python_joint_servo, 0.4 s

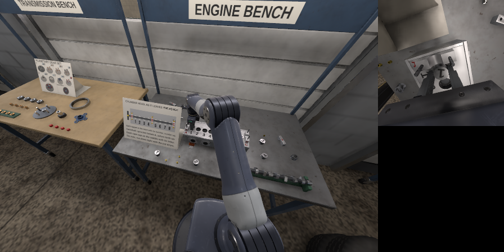R joints -29 62 53 0 66 -60, 585 292 118, 0 0 -100, 100 -1 0, 34. Torso joints 574. Base. Head 14 48. Camera 18 174 777, 64 16 -75, 25 -97 0
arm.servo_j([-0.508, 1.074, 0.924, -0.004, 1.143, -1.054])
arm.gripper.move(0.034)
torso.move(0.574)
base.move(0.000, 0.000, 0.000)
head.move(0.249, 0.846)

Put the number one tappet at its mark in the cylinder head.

arm.servo_j([-0.509, 1.081, 0.924, -0.004, 1.135, -1.053])
arm.gripper.move(0.000)
